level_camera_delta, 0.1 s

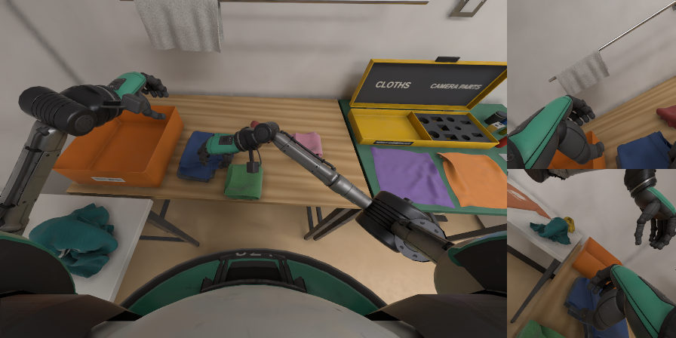R -133 458 318, -35 94 4, -93 -35 9, 35, tips 15 22 124, 21 72 125, 4 71 125, -13 72 122, -28 74 109. L -249 288 397, 17 87 46, -1 47 -88, 46, tips 15 -16 124, 21 -77 125, 4 -78 125, -13 -78 122, -27 -80 109. Base. Head 0 54. Camera 571, 0 84 55, 100 0 0

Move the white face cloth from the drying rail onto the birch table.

R498501502499500499500t500500500i500500500m500501500r500499500l500500500 L497502502500500500499t500500500i500500500m500500500r500500500l500500500 B514515547
